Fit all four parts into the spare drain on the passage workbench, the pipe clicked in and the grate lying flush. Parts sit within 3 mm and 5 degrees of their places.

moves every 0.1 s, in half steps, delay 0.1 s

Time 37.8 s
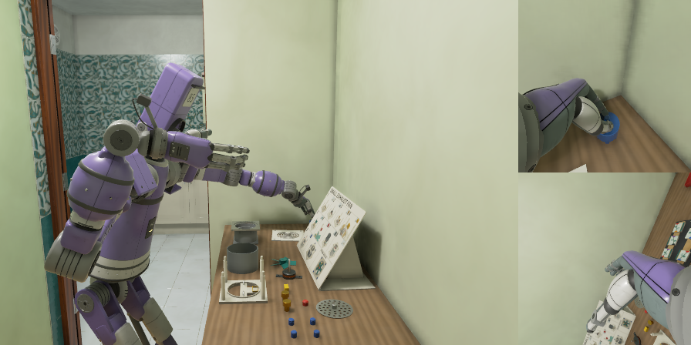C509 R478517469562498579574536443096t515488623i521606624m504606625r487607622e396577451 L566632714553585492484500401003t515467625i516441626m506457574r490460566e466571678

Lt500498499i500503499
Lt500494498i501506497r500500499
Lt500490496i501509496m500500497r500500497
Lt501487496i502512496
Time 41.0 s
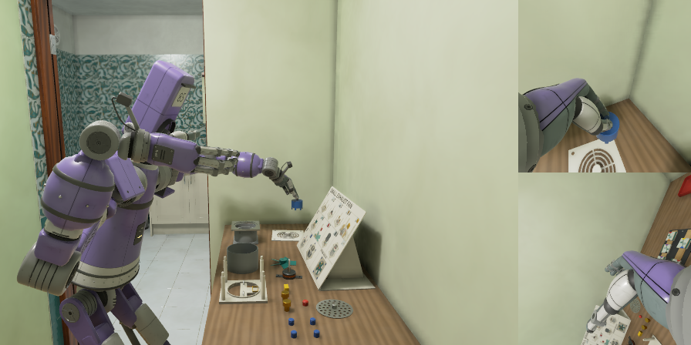C509 R472517451562498579574536443096t515488623i521606624m504606625r487607622e390577432 L541602694553585494489500401001t515465624i516443626m506455563r490458556e437556675

B496463501
B496462500
B496461500
B496459500
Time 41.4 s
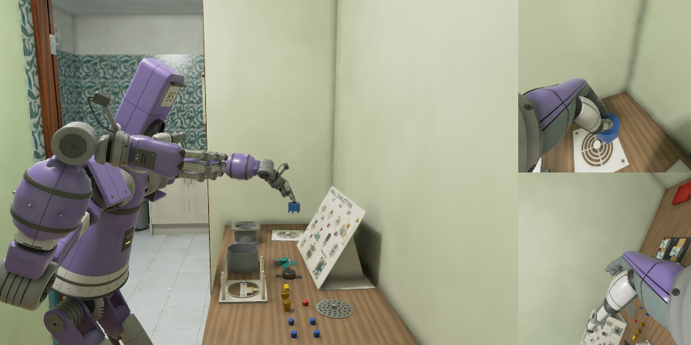C509 R467517436562498579574536443096t515488623i521606624m504606625r487607622e385577417 L536602679553585494489500401001t516465625i516443626m506455563r490457555e432556660

B496459501
B496459501
B496459501
B496460500
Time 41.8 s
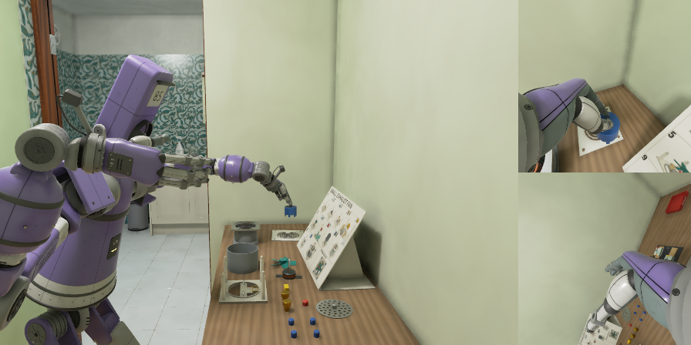C509 R462517418561498579574536443096t515488623i521606624m504606625r487607622e380577401 L530602661553585494489500401001t516465625i516443626m506455563r490457555e427556644

B496462500
B496463500
Lt501488496 B497465501
B497467500
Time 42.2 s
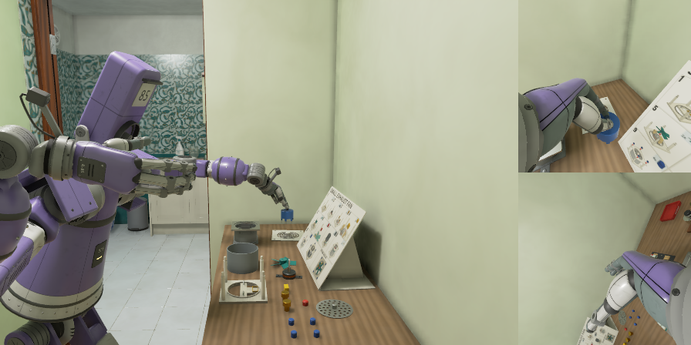C509 R458517405561498579574536443096t515488623i521606624m504606625r487607622e375577386 L525602649553585494489500401001t516465625i516443626m506455563r490457555e422556629

B497471500
B497473500
B497476501
B498479500
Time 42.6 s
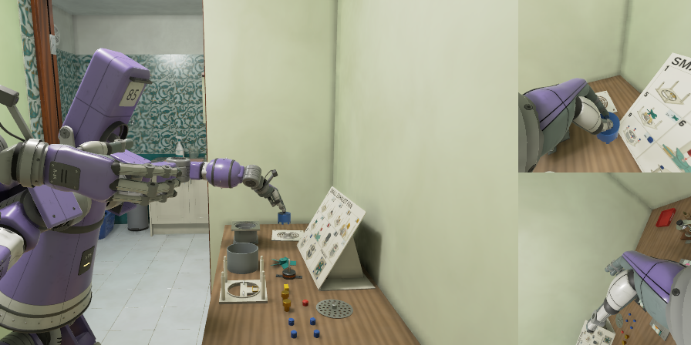C509 R454517394561498579574536443096t515488623i521606624m504606625r487607622e372577376 L522602638553585494489500401001t516465625i516443626m506455563r490457555e418556618

L500500500 B499484500
B499487500
B499492500
B499496500
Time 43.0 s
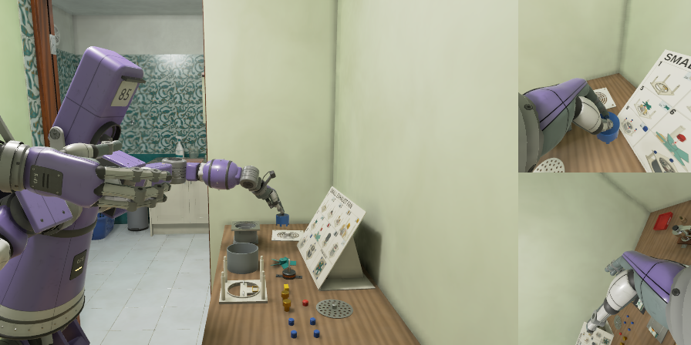C509 R453517389561498579574536443096t515488623i521606624m504606625r487607622e370577370 L520602633553585495489500401001t516465625i516443626m506455563r490457555e416556613

hold
hold
hold
hold
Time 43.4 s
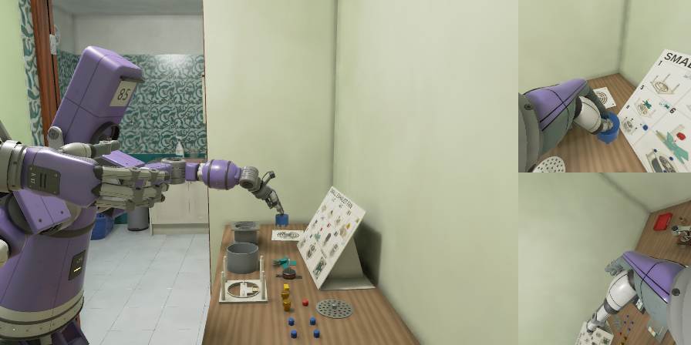C509 R452517389561498579574536443096t515488623i521606624m504606625r487607622e370577370 L520602633553585494489500401001t516465625i516443626m506455563r490457555e416556613

hold
hold
hold
L486500515500498500500
L468500530500496500500
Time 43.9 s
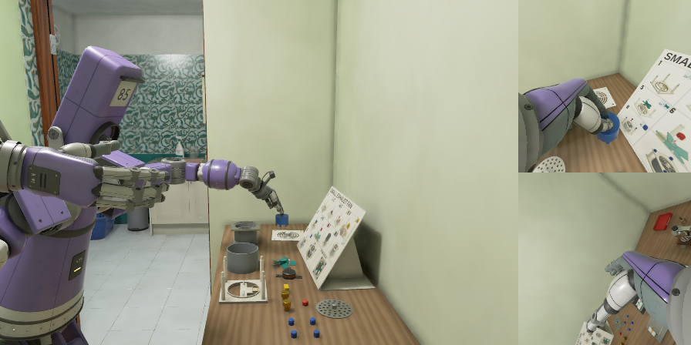C509 R452517389561498579574536443096t515488623i521606624m504606625r487607622e370577370 L518602634553585495490500400001t516465625i516443626m506455563r490457555e415556613

L449500548500492500500
L438502557500490500500
L430504566500488500500
L427508569500486500500
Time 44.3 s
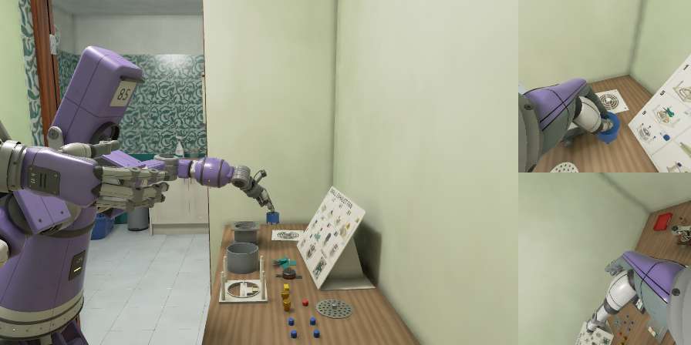C509 R452517389561498579574536443096t515488623i521606624m504606625r487607622e370577370 L505602647553585499498500400001t516465625i516443626m506455563r490457555e406552616

L426512573500484500500t500489496
L426518570498484501500
L432520565498486501500
L436522561500486500500
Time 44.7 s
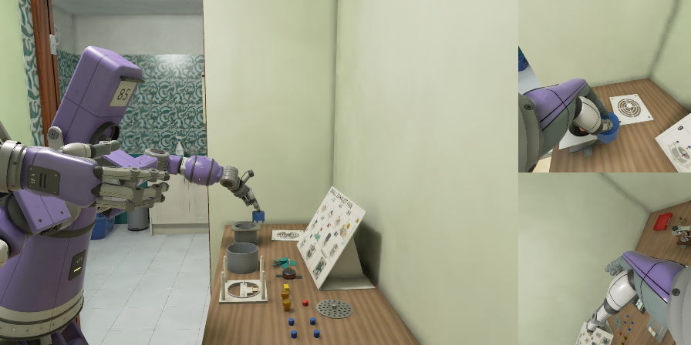C509 R452517389561498579574536443096t515488623i521606624m504606625r487607622e370577370 L492605659553585503507500400001t515465624i516443626m506455563r490457555e397547617

L444522554500488500500
L452520545500492500500e480498502
L462516536
L474512525501498502500
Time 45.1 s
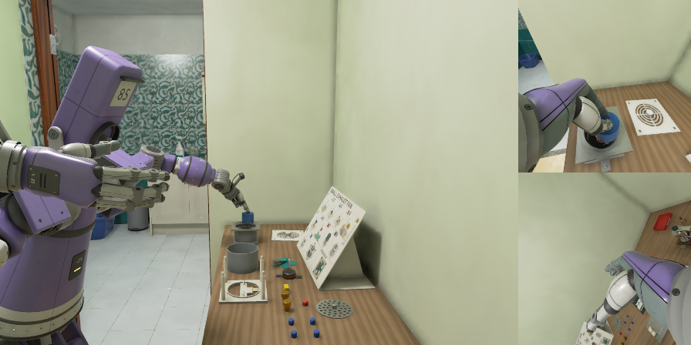C509 R452517389561498579574536443096t515488623i521606624m504606625r487607622e370577370 L482610669553585507513500401001t515465624i516443626m506455563r490457555e392546617

L485506513
L494502505
hold
hold
L504504505
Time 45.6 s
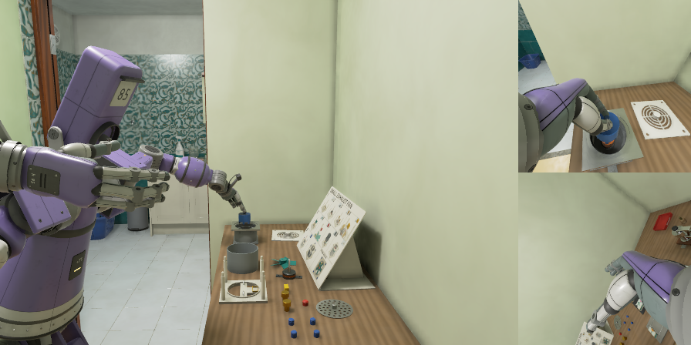C509 R452517389561498579574536443096t515488623i521606624m504606625r487607622e370577370 L480610671552585507514500401001t515465624i516443626m506455563r490457555e392546617

L507508508502500499500
L507516505
L504524502
L500536500
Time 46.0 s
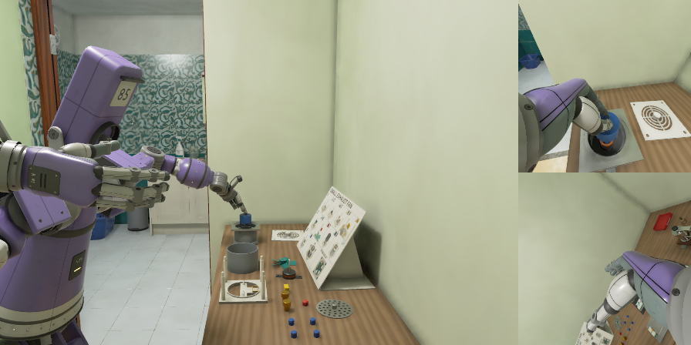C509 R452517389561498579574536443096t515488623i521606624m504606625r487607622e370577370 L481614672553585508514501401001t515465624i516443626m506455563r490457555e394547617

L500542500
L500546500
L500544500
L499542498
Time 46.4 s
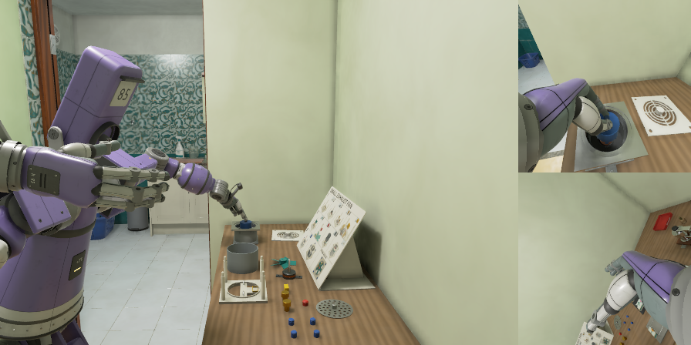C509 R452517389561498579574536443096t515488623i521606624m504606625r487607622e370577370 L481622672553585508514501401001t515465624i516443626m506455563r490457555e397549617

L500536500
L500530500
L500524500t502489497
L500516500
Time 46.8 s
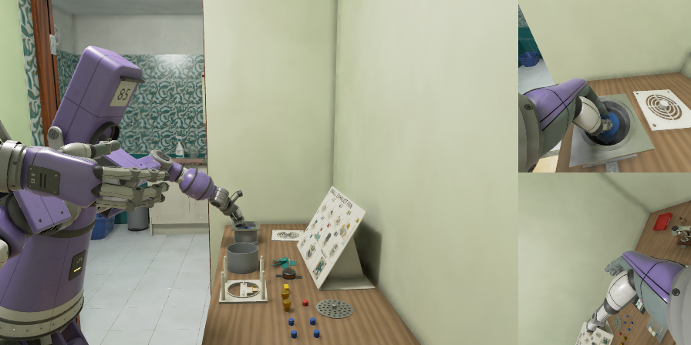C509 R452517389561498579574536443096t515488623i521606624m504606625r487607622e370577370 L481629672553585508513501401001t515465624i516443626m506455563r490457555e400551617

L500510500
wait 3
Lt501494498i501506498
Lt500499500i500501500
Lt500501500i500499500
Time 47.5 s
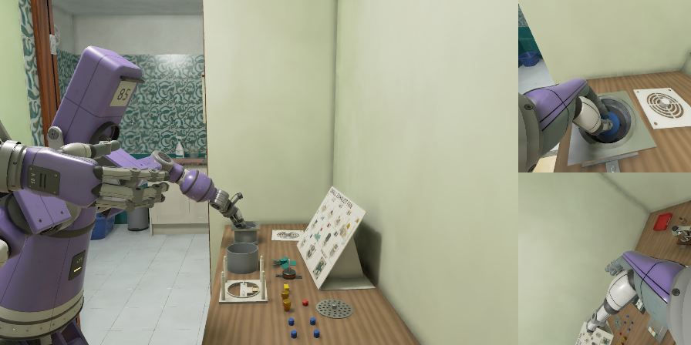C509 R452517389561498579574536443096t515488623i521606624m504606625r487607622e370577370 L481630672553585508514501401002t516466624i516443626m506455563r490457555e401552617

L500498500t500502500i500498500
Lt500502500i500498500
L500494500t500503500i499497500
L500480500t500507500i499491500m500501504r500502504
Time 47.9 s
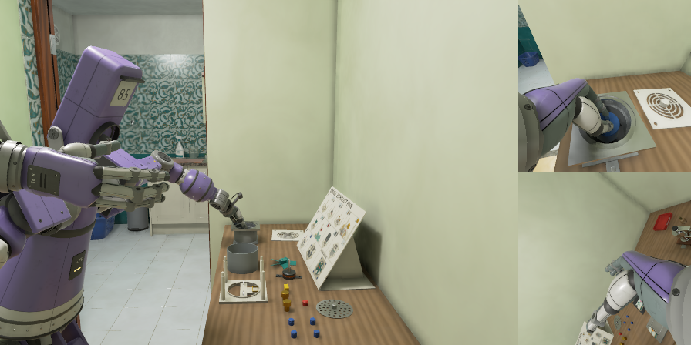C509 R452517389561498579574536443096t515488623i521606624m504606625r487607622e370577370 L481630672553585508514501401006t515469625i516441626m506455563r490457555e401552617

L497462497t500512500i499487500r500501505
L496450480500502500500t500516500i500483500m500501508r500501505
L489446457500504500500t500513500i500486500m500500505r500501506
L482456431498508501500i500492499m500500506r500501505
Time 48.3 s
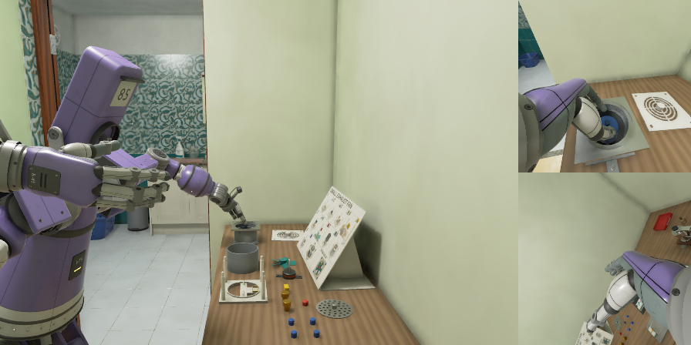C509 R452517389561498579574536443096t515488623i521606624m504606625r487607622e370577370 L480621668553585507512501401030t515484625i515423626m506457570r490459562e395547617

L476466409498510501500r500501504e443476499
L474486395498512501500
L476506396498514501500m500500501
L477532403498514501500
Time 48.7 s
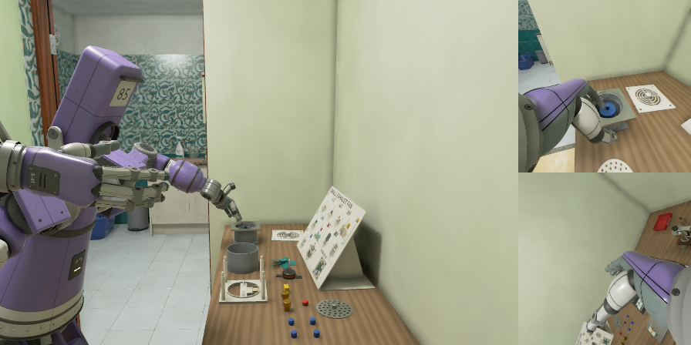C509 R452517389561498579574536443096t515488623i521606624m504606625r487607622e370577370 L474618646552585502503501400034t515488625i515420625m506457574r490460566e384543617

L480552419498512501500
L484562437498510501500
L489562454498508501500
L493550471
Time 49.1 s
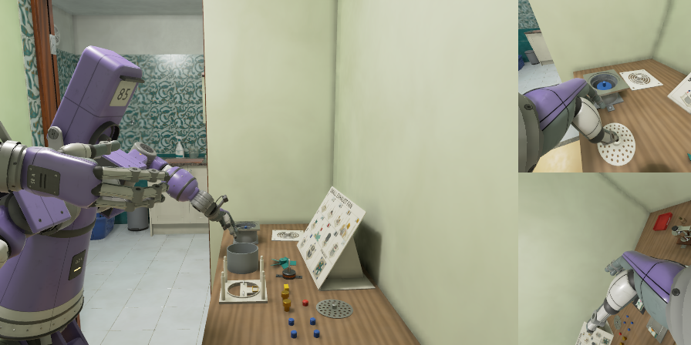C509 R452517389561498579574536443096t515488623i521606624m504606625r487607622e370577370 L472628634552585499498501400035t515488625i515420625m506457574r490460566e386544617

L494540478498502501500
L496522490
hold
hold
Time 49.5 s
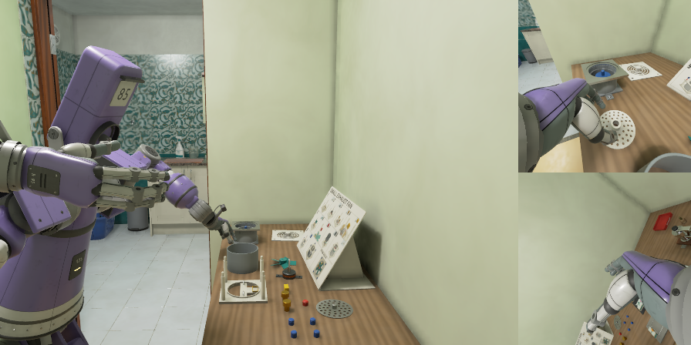C509 R452517389561498579574536443096t515488623i521606624m504606625r487607622e370577370 L471633631551586498497500400035t515488625i515420625m506457574r490460566e388546617

hold
L513512499t500495499i500505500
L524524500
L528532499t500495500i500505500
L521532500t500496500i500504500
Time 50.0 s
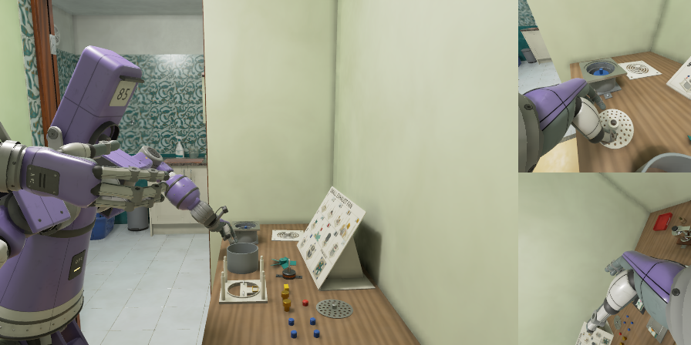C509 R452517389561498579574536443096t515488623i521606624m504606625r487607622e370577370 L475637631551586498497500400027t515483624i515424625m506457574r490460566e393549617

L513528499i500504500
L506522500t500496500i500504500
L500514500500502500500i500504500
Lt499496500i499504500
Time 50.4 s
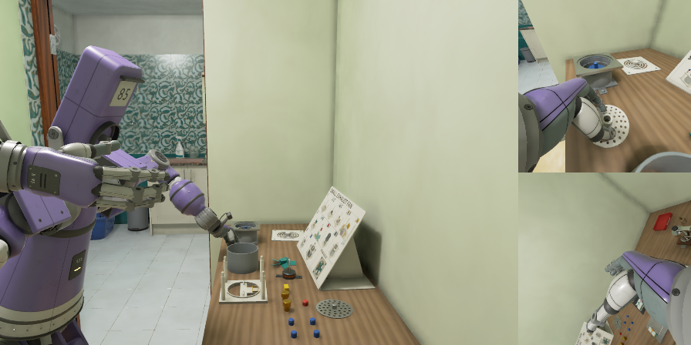C509 R452517389561498579574536443096t515488623i521606624m504606625r487607622e370577370 L476642631551586498496500400021t516479624i516429625m506457574r490460566e397551617

L500500500500500500500t499496500i499504500
Li500504500
Lt500496500i500505500
Lt500496500i500505500
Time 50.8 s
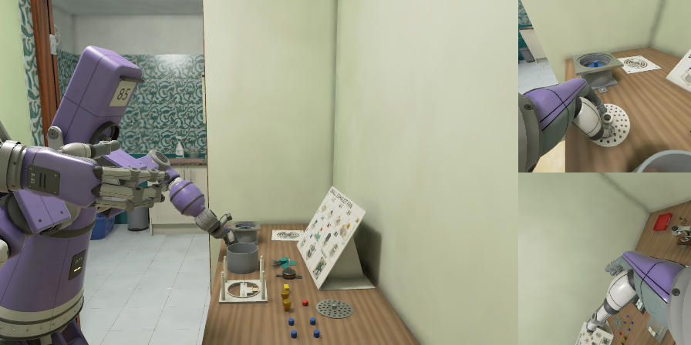C509 R452517389561498579574536443096t515488623i521606624m504606625r487607622e370577370 L476642631551586498496500400016t515476624i515433625m506457574r490460566e397551617

Lt500496500i500505500
Lt500496500i501505500
L500500500t499496500
Lt500496499i501504499
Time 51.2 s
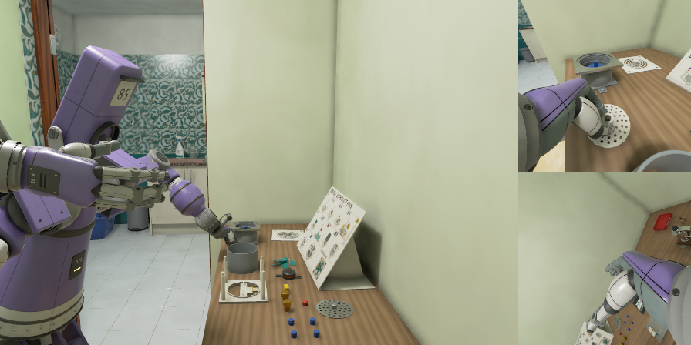C509 R452517389561498579574536443096t515488623i521606624m504606625r487607622e370577370 L476642631551586498496500400010t516472625i516438626m506457574r490460566e397551617

L500498500t500492498i501509497m500500497r500500497
L501482502t500495498i500506498
L500460503m500500497r500500497
L500436506500498500500i501504499m500500497r500500497
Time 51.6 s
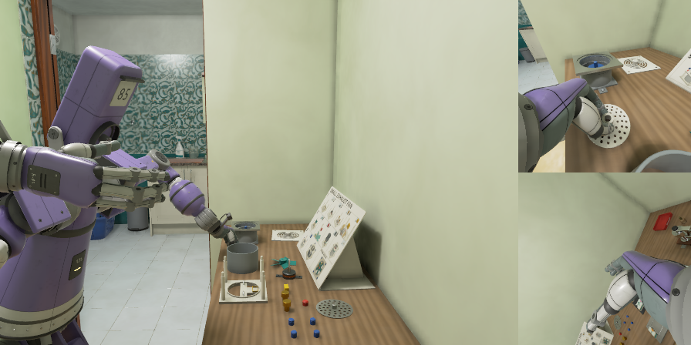C509 R452517389561498579574536443096t515488623i521606624m504606625r487607622e370577370 L476640631551586498496500400009t515472624i515439625m506456571r490460563e395550617

L501418510m500500497
L504410531500496500500e453478498
L506420556500494500500t501495499m500500497r500499498
L509444583500494500500
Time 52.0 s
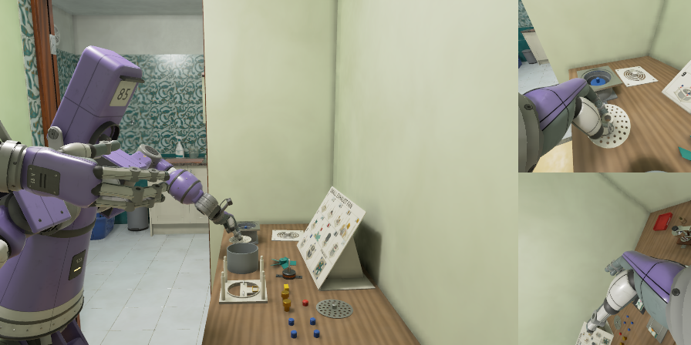C509 R452517389561498579574536443096t515488623i521606624m504606625r487607622e370577370 L477623636551586499498500400009t515472624i516438625m507456568r490460560e386545617

L512472601500494500500
L511494604502494499500t501494499i500505498r500499499
L512502601502494499500t501493499i500506498m500499499
L510508590t501491498i501508497m500499498r500499498
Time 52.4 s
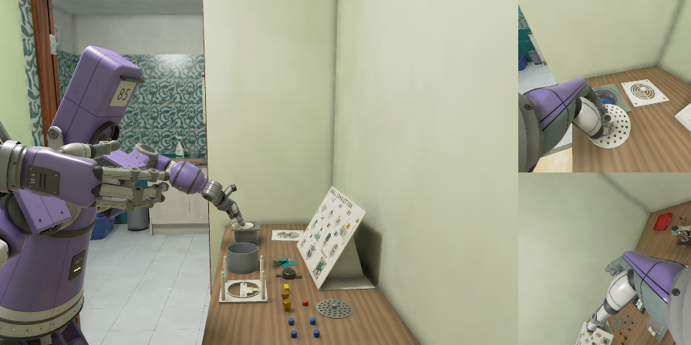C509 R452517389561498579574536443096t515488623i521606624m504606625r487607622e370577370 L479618659551586501503500400009t516472624i515439625m507456566r490458558e389545617

L509512574500496500500t501490498i501509498m500499498
L508516557t501489497i502510497m500500498r500499498
L506514540t501488497i502511497
L501508523t501490498i502510497m500500499
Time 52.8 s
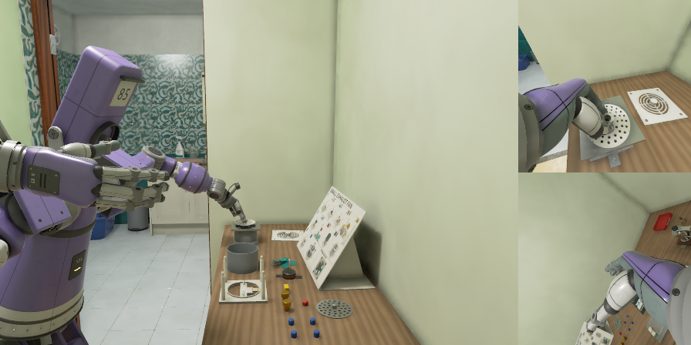C509 R452517389561498579574536443096t515488623i521606624m504606625r487607622e370577370 L481621670551586502505499400009t516471624i516439625m507455564r490457556e395548617

L499502508t500495499i500506498
Lt500496499i500505499m500500501r500500501
Li500504499r500501502
L500502500t501495499m500501502
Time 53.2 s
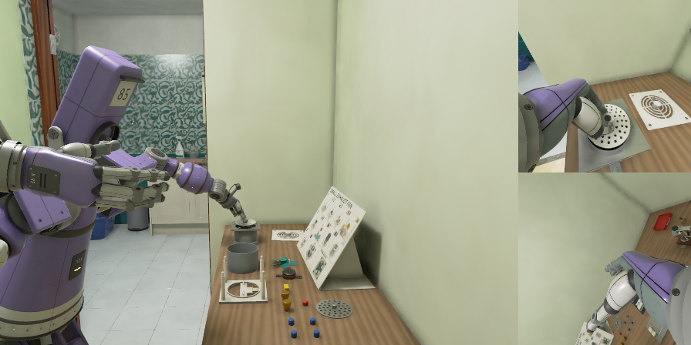C509 R452517389561498579574536443096t515488623i521606624m504606625r487607622e370577370 L481621672551586502505500400010t516472624i515438625m507455564r490457557e396548617

L500504503500500506500
L500508503498498510500
L500510500498498513500
L500510500498500510500
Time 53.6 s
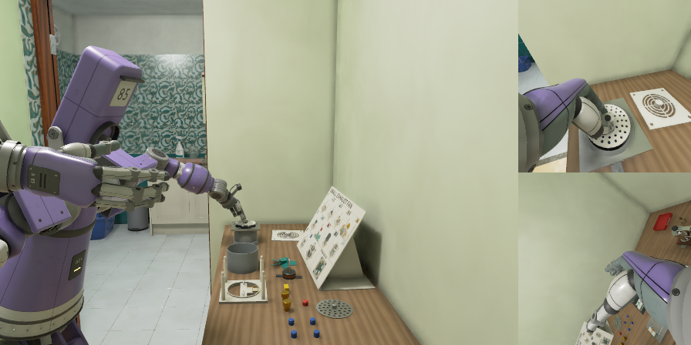C509 R452517389561498579574536443096t515488623i521606624m504606625r487607622e370577370 L481623673546589502506499400009t516471624i515438626m507456565r490458558e398549617

L500510500500500506500
L501508502
L504508499
L506506500
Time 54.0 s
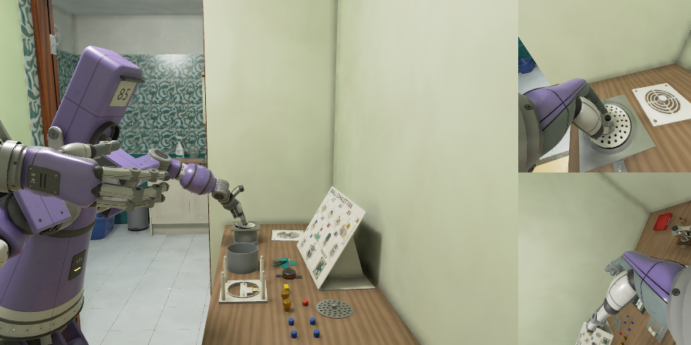C509 R452517389561498579574536443096t515488623i521606624m504606625r487607622e370577370 L481624673544590502506499400009t516471624i515438626m507456565r490458558e400550617

L503506500500500497500
L498506501501500492500
L496508501501500489500
L494510500501500486500
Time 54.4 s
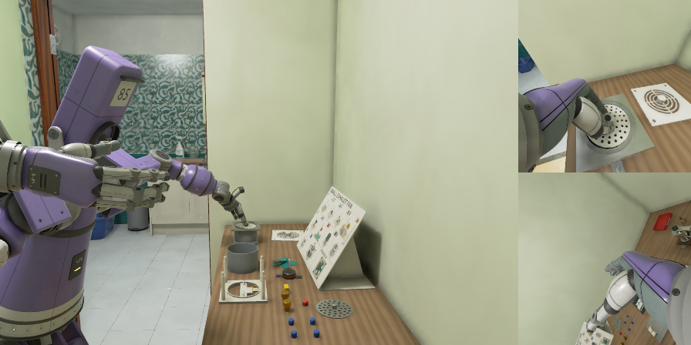C509 R452517389561498579574536443096t515488623i521606624m504606625r487607622e370577370 L481626673547588502506499400009t516471624i515438626m507456565r490458558e399550617

L496512498
L499512498
L500512500
L500510500
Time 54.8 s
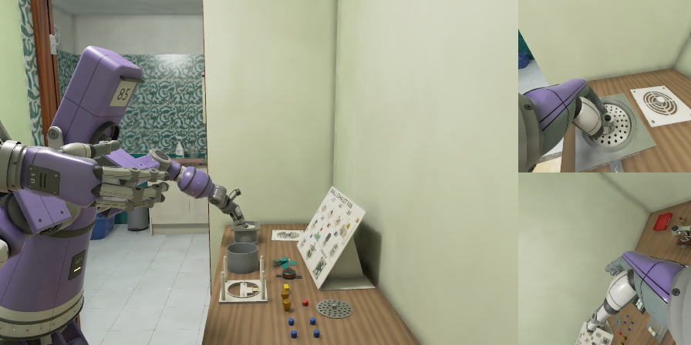C509 R452517389561498579574536443096t515488623i521606624m504606625r487607622e370577370 L481628673552586502506499400009t516471624i515438626m507456565r490458558e399550617

L500510500
L500508500
hold
hold
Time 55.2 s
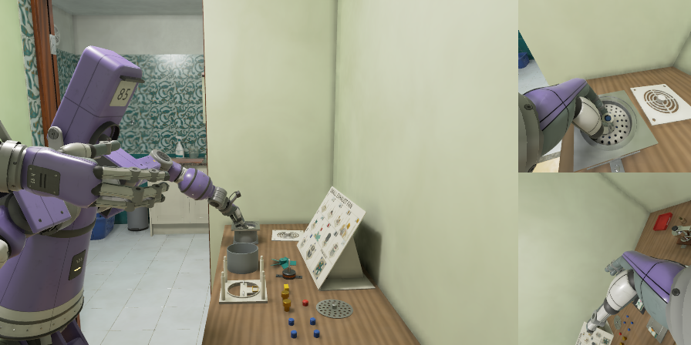C509 R452517389561498579574536443096t515488623i521606624m504606625r487607622e370577370 L481629673552586502506499400009t516472624i515438625m507456565r490458558e400551617

Lt500496499
Lt500499500i500501500
L500500500t500501500i500499500
Lt500501500i500498500
L500498500t500502500i500498500
L500494500t500503500i499497500
L500482500t500505500i499493500m500500501r500500501
L502470496t500510500i500488500m500501503r500501504
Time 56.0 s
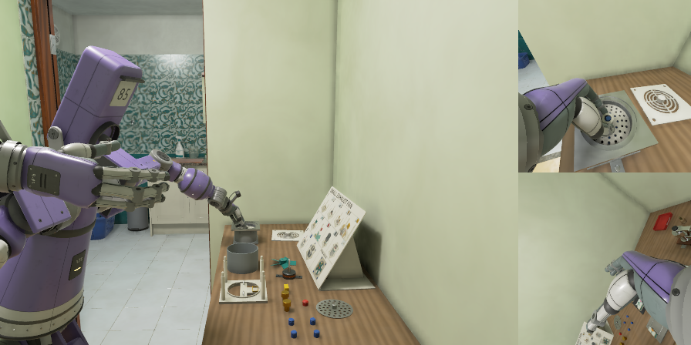C509 R452517389561498579574536443096t515488623i521606624m504606625r487607622e370577370 L481628673551586502506499400016t516476625i515434625m507456566r490458558e399550617

L508462472499502498500t499507500m500502504r500501505
L517462443m500500506r500501505
L524462418500504497500m499499505r500501504
L529464403m499499504e479494500
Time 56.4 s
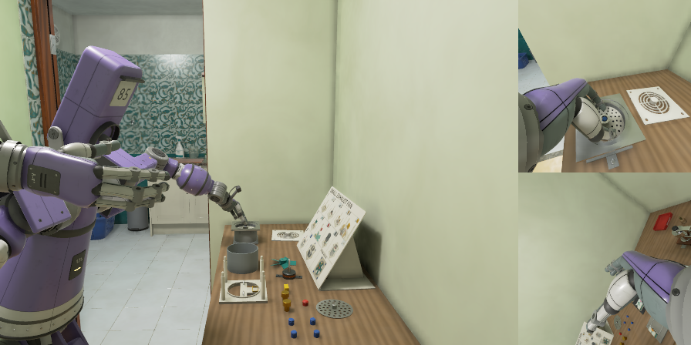C509 R452517389561498579574536443096t515488623i521606624m504606625r487607622e370577370 L483621665552585501505499400027t515483625i515424626m507457571r490459564e395547617

L530466394500504497500e487500501
L530466391500506497500m500500501r500500501e497500500
L530470394500506497500e506502500
L531474390497506497500e516506500
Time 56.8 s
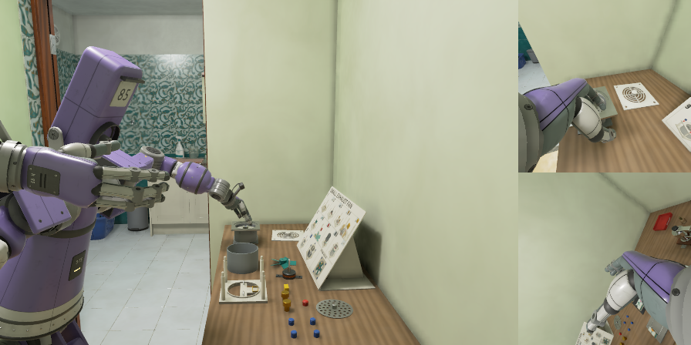C509 R452517389561498579574536443096t515488623i521606624m504606625r487607622e370577370 L489613640554584500501500400028t515483625i515423626m506457574r490460566e393547617

L531478390497506497500e526510499
L530488391500506497500e531520499
L533494392499506496500e540522497
L534498390499506496500
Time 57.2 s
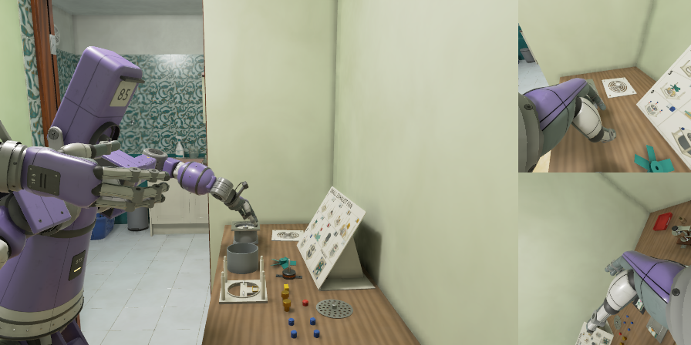C509 R452517389561498579574536443096t515488623i521606624m504606625r487607622e370577370 L495610620556583498498499400028t515483625i515423626m506457574r490460566e400550617

L534504390500506497500
L540500391499508496500
L541502392499508496500
L544500392499506496500
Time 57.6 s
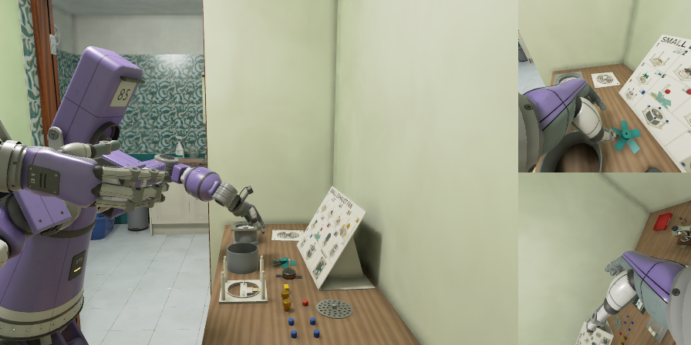C509 R452517389561498579574536443096t515488623i521606624m504606625r487607622e370577370 L504610595559581494492499400028t515483625i515423626m506457574r490460566e413556614

L548502394500506497500
L551500397500506497500
L553500400499506496500e583526452
L555502402499506496500e582526442
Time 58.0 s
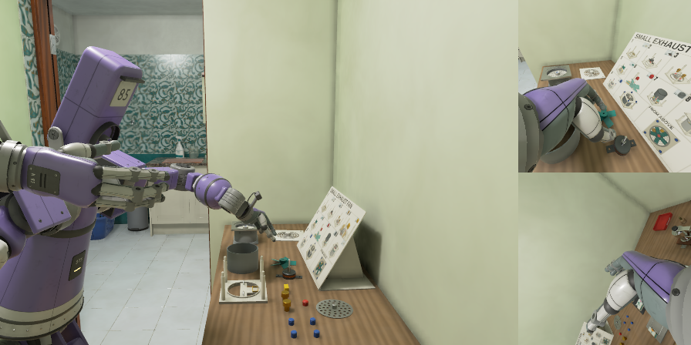C509 R452517389561498579574536443096t515488623i521606624m504606625r487607622e370577370 L512610576560580492489499401028t515483625i515423626m506457574r490460566e430563605

L558508402500506494500e578528437
L559518400499506496500
L559530403500506497500
L556538409500506497500
